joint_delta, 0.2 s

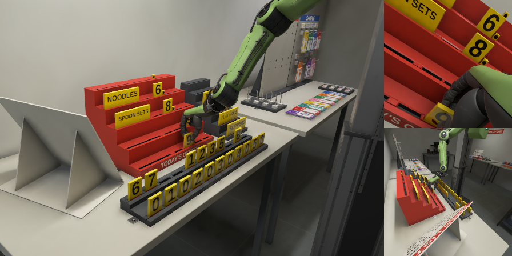R joints -43 45 66 -45 133, 23 -636 76, -1 -12 -99, -31 -95 11, 18, tips 15 30 124, 24 64 126, 6 63 125, -10 40 65. Torso joints 933. Base. Camera 1010 -225 526, -86 -35 -36, -40 91 7

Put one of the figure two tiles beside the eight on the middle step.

R461523553472532499t500500500i500500500m500500500r500500500 B500500500
